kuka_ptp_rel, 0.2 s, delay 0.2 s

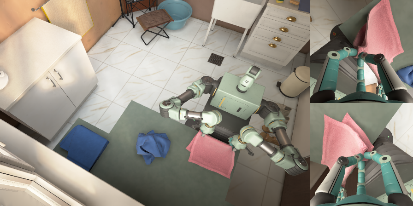R joints 99 28 -71 128 -116 129 57, 340 -96 963, 0 0 -100, -100 0 0, 5, tips 0 -2 145, 11 9 146, -14 9 143. L joints 102 31 -75 129 -112 123 58, 341 108 963, 0 -1 -100, 100 0 0, 9, tips 0 -2 142, 15 -12 143, -13 -10 143. Torso joints 245. Base. Camera 903 -171 2183, -44 -23 -87, -47 88 0

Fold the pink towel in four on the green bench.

R: PTP_REL {A1 2.67, A2 -0.33, A3 1.05, A4 -1.70, A5 1.99, A6 1.47, A7 -1.15}
R: GRIP(26.5)
L: PTP_REL {A1 2.59, A2 -0.24, A3 1.03, A4 -1.64, A5 1.98, A6 1.59, A7 -1.34}
L: GRIP(17.5)
